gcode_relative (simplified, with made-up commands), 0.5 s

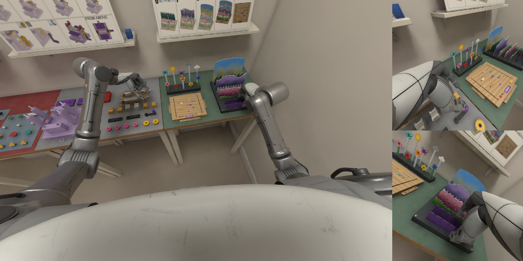R 600 -310 83, 20 2 -98, 98 9 20, 26, tips 14 21 134, 16 80 136, 6 46 81, -10 44 71. L 641 195 141, -22 -43 -87, -95 30 9, 23, tips 14 -21 134, 16 -74 136, 7 -47 81, -11 -44 71. Base. Camera 122 -8 620, 50 -5 -86, -11 -99 0

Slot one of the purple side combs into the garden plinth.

T1 G91 G1 X0.8 Y-1.0 Z-1.0 A0.0 B0.0 C0.0 S6.5
T1 M100 (thumb) 2.0 8.6 0.1
T1 M100 (index) 0.3 -9.9 -0.1
T2 G91 G1 X0.6 Y-7.0 Z-3.0 A-2.2 B0.7 C-1.3 S1.4
T2 M100 (thumb) 1.1 -11.9 -1.8
T2 M100 (index) 1.2 12.4 -2.8
T2 M100 (middle) 0.8 -0.2 -1.2
T2 M100 (ring) 0.0 0.0 -0.9
